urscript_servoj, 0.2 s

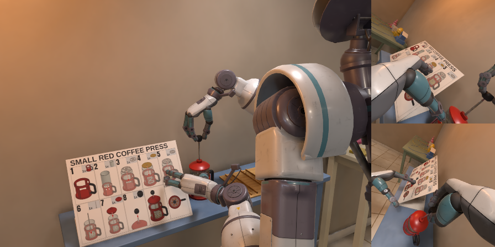R joints 82 6 -55 95 68 -84 -12, 628 244 275, 0 0 -100, 8 100 0, 18, tips 21 37 153, 34 75 155, 9 77 154. L joints -8 12 -4 138 -62 -52 141, 504 331 167, 98 -1 -20, -4 -99 -15, 119, tips 21 14 152, 30 -128 154, 6 -130 154. Torso joints 495. Base. Camera -525 583 699, 93 -23 -29, -25 -97 -3
servoj([1.4380, 0.1052, -0.9568, 1.6501, 1.1921, -1.4690, -0.2110]) # right
rq_move(216) # right
set_thumb([0.021, 0.037, 0.153]) # right
set_index([0.034, 0.075, 0.155]) # right
set_middle([0.009, 0.077, 0.154]) # right
servoj([-0.1477, 0.2177, -0.0779, 2.4077, -1.0845, -0.9140, 2.4619]) # left
rq_move(0) # left
set_thumb([0.021, 0.014, 0.152]) # left
set_index([0.030, -0.128, 0.154]) # left
set_middle([0.006, -0.130, 0.154]) # left
set_torso([0.495])
set_base([0.000, 0.000, 0.0000])

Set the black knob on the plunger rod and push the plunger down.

servoj([1.4348, 0.1057, -0.9586, 1.6492, 1.1897, -1.4658, -0.2133]) # right
rq_move(249) # right
set_thumb([0.022, 0.049, 0.150]) # right
set_index([0.032, 0.066, 0.153]) # right
set_middle([0.009, 0.072, 0.152]) # right
set_index([0.030, -0.130, 0.154]) # left
set_base([0.000, 0.000, 0.0001])
